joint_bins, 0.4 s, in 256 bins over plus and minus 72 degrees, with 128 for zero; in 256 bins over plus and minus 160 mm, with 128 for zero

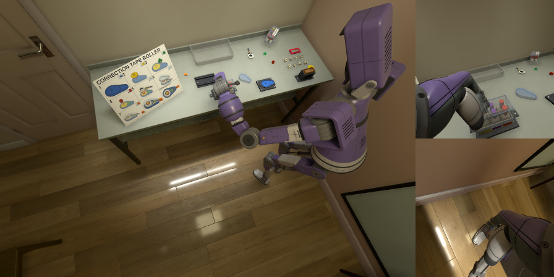R joints 11 20 -42 39 -131 23 -8, 76 -242 410, 48 19 -86, -87 -1 -49, 96, tips 15 -12 123, 21 106 124, 4 106 125, -13 107 122. L joints 64 39 -22 83 74 -67 -1, 599 201 960, -4 -44 -90, -93 35 -13, 0, tips 21 -44 80, 17 -48 125, 6 -44 75, -10 -40 66. Torso joints 447. Base. Camera 142 814 1917, 25 -28 -93, -66 -75 5

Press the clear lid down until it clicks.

128 128 128 128 128 128 128 255 128 128 128 128 128 128 128 128 128 128 128 128 132 131 133 118 145 112 129 0 128 128 128 128 128 128 128 128 128 128 128 128 128 128 128 128
